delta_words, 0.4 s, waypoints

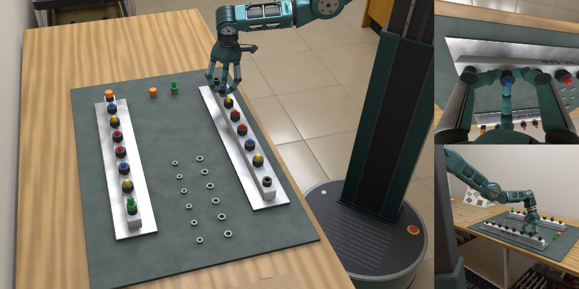R 19 860 1253, -9 98 -18, -12 -19 -97, 23, tips 0 -18 152, 17 10 153, -18 10 153. Base. Camera 1804, 0 66 75, 100 0 0

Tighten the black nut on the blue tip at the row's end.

R right 1 near 1 tipnear 6 cw 54 tipleft 2 close 15t500512494i481489490m519490490 B500500500
